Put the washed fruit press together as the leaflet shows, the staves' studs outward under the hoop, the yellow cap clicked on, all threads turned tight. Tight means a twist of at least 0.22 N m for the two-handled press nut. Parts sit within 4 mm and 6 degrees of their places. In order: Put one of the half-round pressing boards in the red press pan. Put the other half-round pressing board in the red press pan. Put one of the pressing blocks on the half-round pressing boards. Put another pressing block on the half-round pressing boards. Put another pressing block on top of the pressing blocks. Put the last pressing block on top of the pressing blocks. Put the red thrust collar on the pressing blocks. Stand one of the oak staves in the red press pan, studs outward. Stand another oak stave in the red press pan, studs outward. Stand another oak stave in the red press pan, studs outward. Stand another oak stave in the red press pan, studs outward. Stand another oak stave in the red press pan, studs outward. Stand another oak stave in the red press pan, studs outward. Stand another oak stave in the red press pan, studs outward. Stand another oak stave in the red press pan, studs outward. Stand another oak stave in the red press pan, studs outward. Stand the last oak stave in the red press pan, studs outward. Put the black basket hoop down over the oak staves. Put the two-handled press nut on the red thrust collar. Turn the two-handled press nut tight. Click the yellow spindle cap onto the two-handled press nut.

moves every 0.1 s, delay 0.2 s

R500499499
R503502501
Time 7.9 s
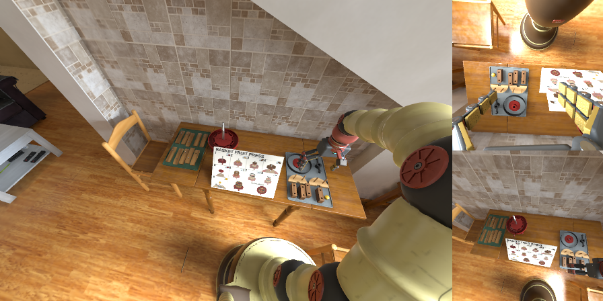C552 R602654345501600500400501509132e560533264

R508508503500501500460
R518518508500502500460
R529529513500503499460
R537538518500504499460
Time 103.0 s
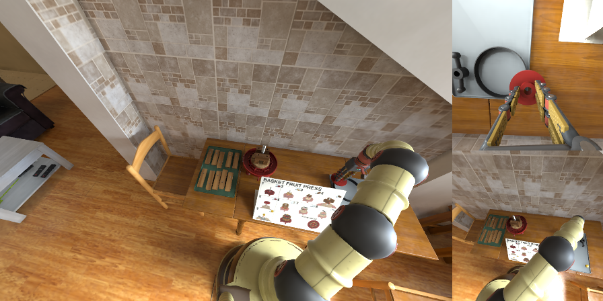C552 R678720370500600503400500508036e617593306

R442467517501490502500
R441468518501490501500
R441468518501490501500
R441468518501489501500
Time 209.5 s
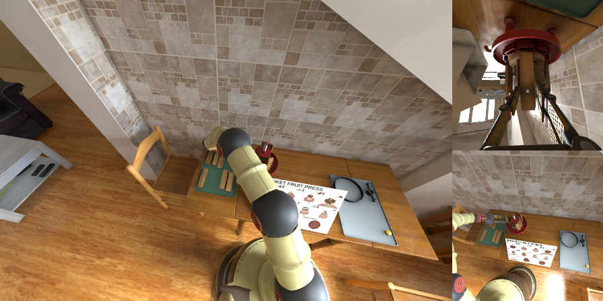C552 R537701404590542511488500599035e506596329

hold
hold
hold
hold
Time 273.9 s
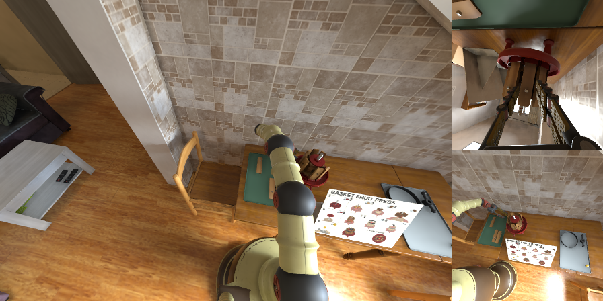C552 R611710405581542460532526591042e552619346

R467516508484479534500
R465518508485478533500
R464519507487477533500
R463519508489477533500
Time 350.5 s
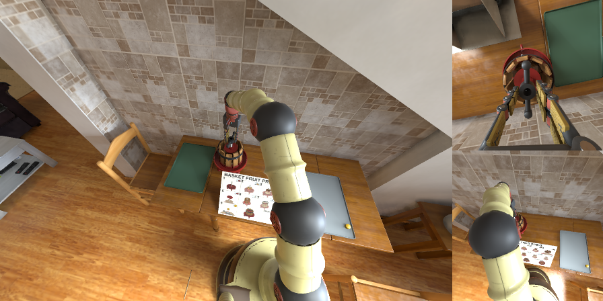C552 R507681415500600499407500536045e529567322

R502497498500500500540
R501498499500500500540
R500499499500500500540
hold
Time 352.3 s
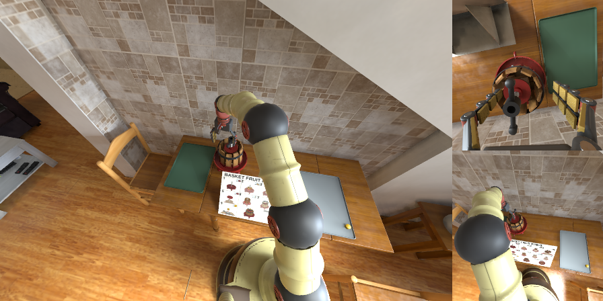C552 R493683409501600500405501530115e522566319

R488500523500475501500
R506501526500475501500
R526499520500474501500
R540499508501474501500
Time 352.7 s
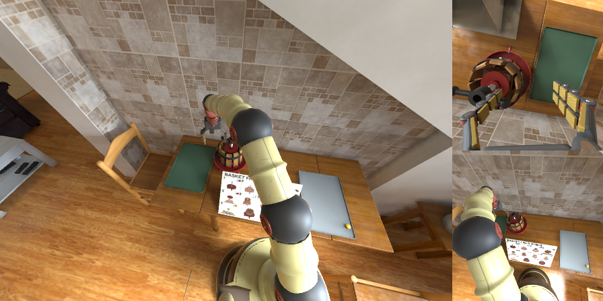C552 R481684414500600500400500491115e517573323

R546498491501474501500
R546498476501476500500
R536499464500485499500
R521499459500494499500
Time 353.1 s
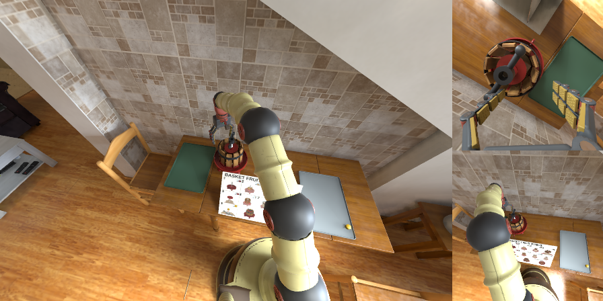C552 R495685417499600500412499453114e524572324

R501500458
R485500461
R471501473
R462500487
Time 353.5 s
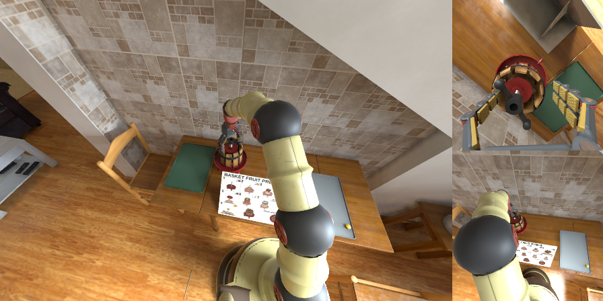C552 R504685402500600501420500441115e528560314

R461500505
R466500520
R479500533
R494499539
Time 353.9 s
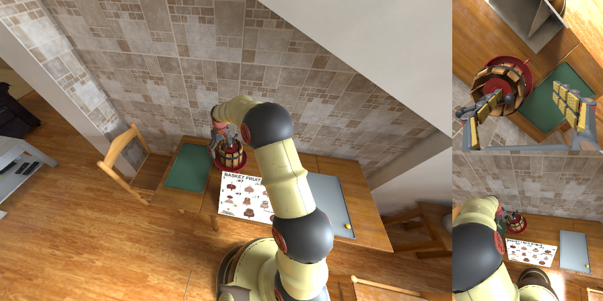C552 R489686397501600501419501441115e521561313

R513500537
R528500529
R539499514
R542498499
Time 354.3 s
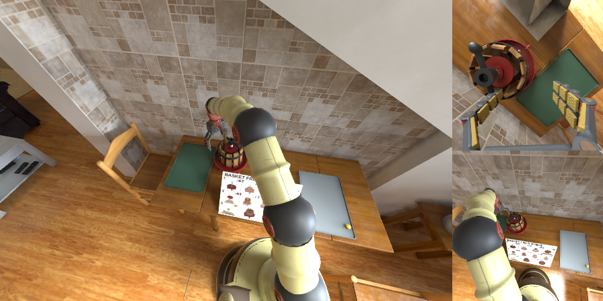C552 R486687412501600499419500441114e519571322

R538499480
R528499467
R511499459
R494499459
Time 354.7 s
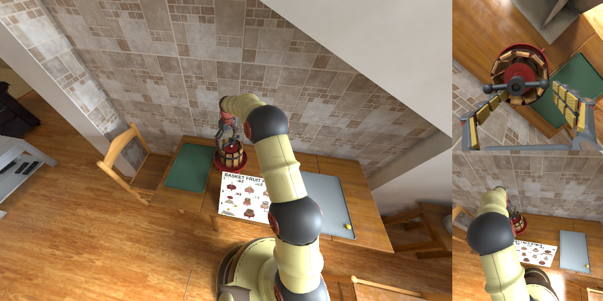C552 R502687412500600500419500441113e526568321

R477500466
R466501477
R460500495
R462500511
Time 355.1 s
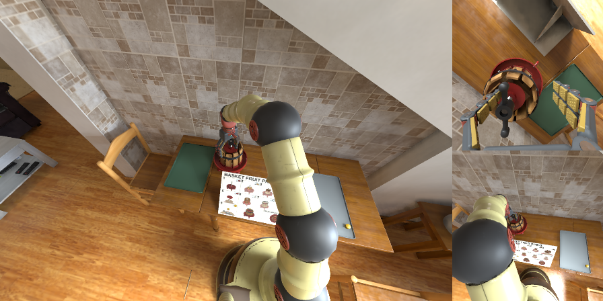C552 R500688397500600501419500441115e526560313

R472500527
R485500537
R503499539
R520499535
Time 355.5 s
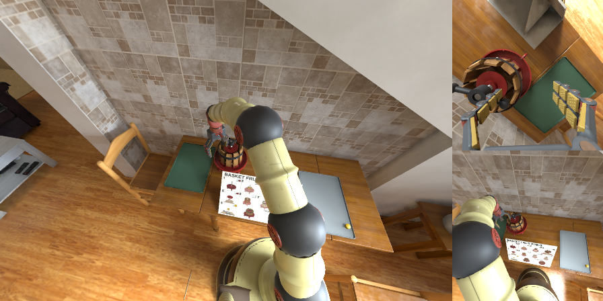C552 R485689401501600500419501441115e518566317

R534499523
R541499508
R541499489
R535499474
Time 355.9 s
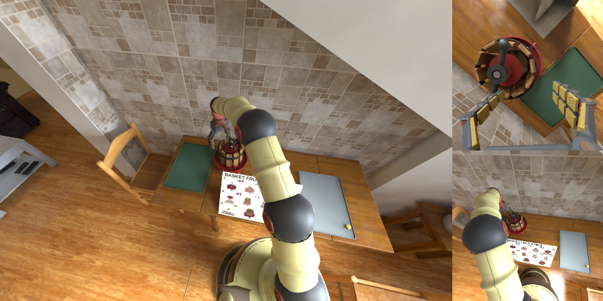C552 R491689415500600499419500441114e521574324

R520499463
R504499458
R486500461
R472500470
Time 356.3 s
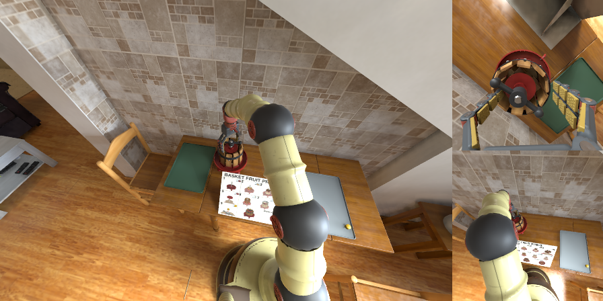C552 R504690407500600500419500441114e527566318

R463500485
R460500501499500500500
R466500520
R477500532
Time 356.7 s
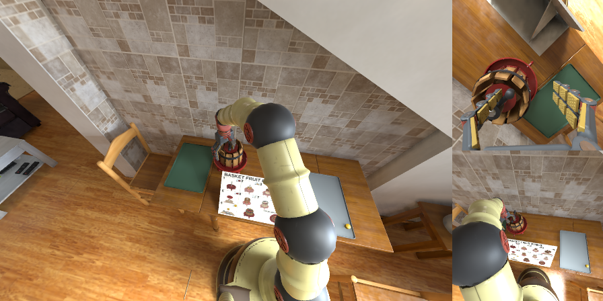C552 R494690395500600501419501441115e523561313

R494500539
R510500538
R526499529
R537499517
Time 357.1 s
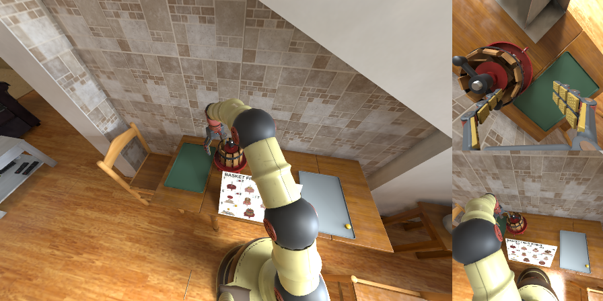C552 R484691407501600499419500441114e518571321

R542499500
R540499484
R528499468
R514499459
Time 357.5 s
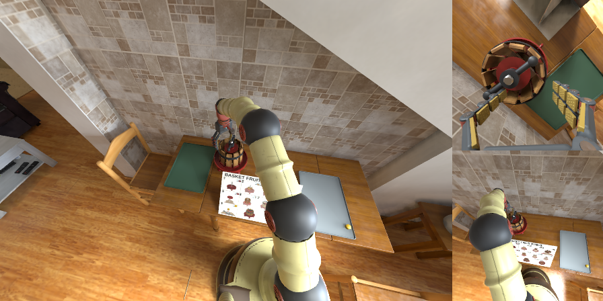C552 R498692415500600499419500441113e524574324

R496499458500499499500
R481500462500496500500
R472501472499488500500
R469500483499479500500
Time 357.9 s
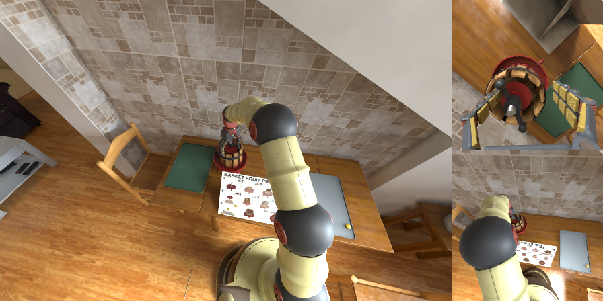C552 R503692401500600501420500440115e527564316

R473500501499475500500
R481499516499474500500
R496500528500474501500
R512500534500474501500
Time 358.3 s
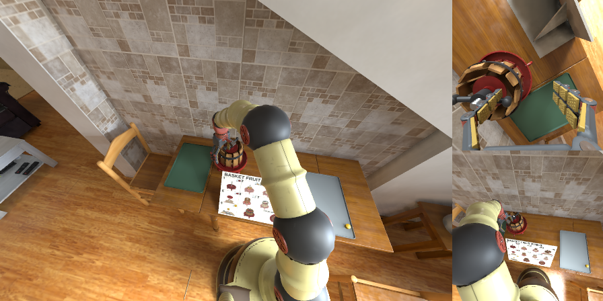C552 R491693394500600500439500421115e521563314

R531499531500475501500
R545499522501475501500
R555499507501475501500
R554499494501476500500
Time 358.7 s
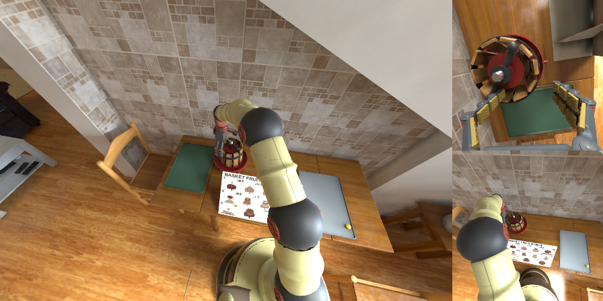C552 R496694407500600499474499403113e523570321

R534498493501486499500
R511498496
R500499499500500499500
R499499499
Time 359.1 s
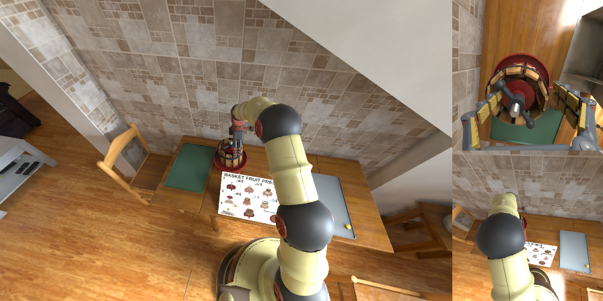C552 R514694408499600500507500400115e532568321

Re497501508
hold
hold
R502499497
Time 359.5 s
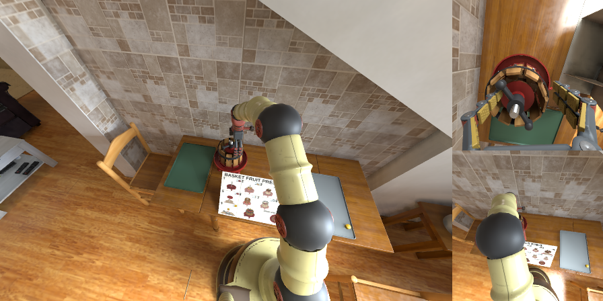C552 R515695408500600500507500400115e533567321

R503499494
R506499490
R507499487
R506499487
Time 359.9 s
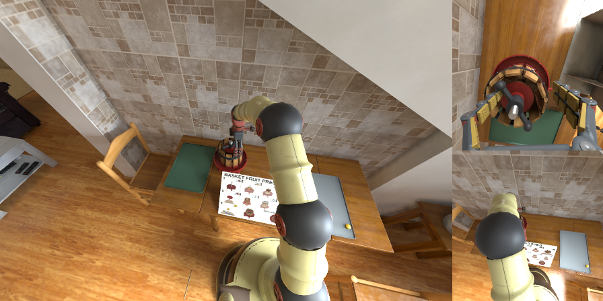C552 R515695407500600500507500400115e533566321

R504499488
R503499489
R502498489
R502498490
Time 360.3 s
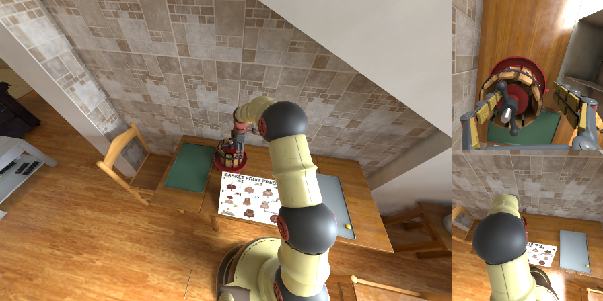C552 R517695403500600501507501400115e534564318

R501498492
hold
hold
R501498495
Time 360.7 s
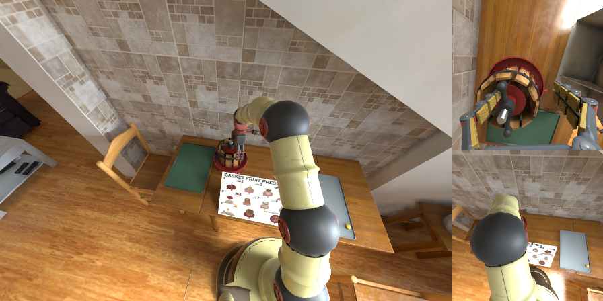C552 R518695401500600500507500400116e534563316

R501497497
R501493501
R500487504500501500460
R499479506501503500460
